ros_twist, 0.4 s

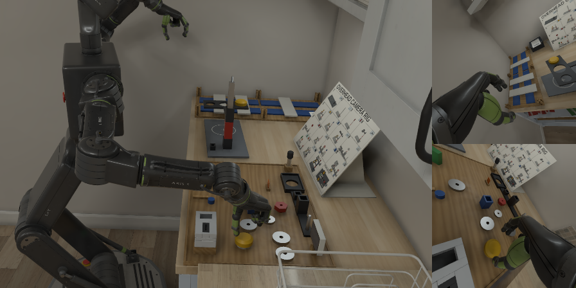R 380 -547 955, 1 0 -100, 91 40 1, 63, tips 15 8 124, 24 86 125, 6 85 125, -10 40 66, -22 39 60. L 372 377 1248, 17 2 -98, -98 -8 -17, 60, tips 15 -10 124, 24 -84 126, 6 -85 126, -10 -40 66, -21 -39 59. Base. Camera 5 -1378 1667, 28 84 -46, 96 -28 5

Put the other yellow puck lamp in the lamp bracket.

right_twist: {linear: {x: -0.009, y: 0.000, z: -0.068}, angular: {x: 0.02, y: 0.02, z: 0.02}}
right_gripper: {position: 0.062}
right_thumb: {thumb_x: 0.000, thumb_y: 0.000, thumb_z: 0.000}
right_index: {index_x: 0.000, index_y: 0.000, index_z: 0.000}
right_middle: {middle_x: 0.000, middle_y: 0.000, middle_z: 0.000}
right_ring: {ring_x: 0.000, ring_y: 0.000, ring_z: 0.000}
right_little: {little_x: 0.000, little_y: 0.000, little_z: 0.000}
left_twist: {linear: {x: 0.000, y: 0.000, z: 0.000}, angular: {x: 0.00, y: 0.00, z: 0.00}}
left_gripper: {position: 0.059}
left_thumb: {thumb_x: 0.000, thumb_y: 0.000, thumb_z: 0.000}
left_index: {index_x: 0.000, index_y: 0.000, index_z: 0.000}
left_middle: {middle_x: 0.000, middle_y: 0.000, middle_z: 0.000}
left_ring: {ring_x: 0.000, ring_y: 0.000, ring_z: 0.000}
left_little: {little_x: 0.000, little_y: 0.000, little_z: 0.000}
cmd_vel: {linear: {x: 0.000, y: 0.000}, angular: {z: 0.000}}
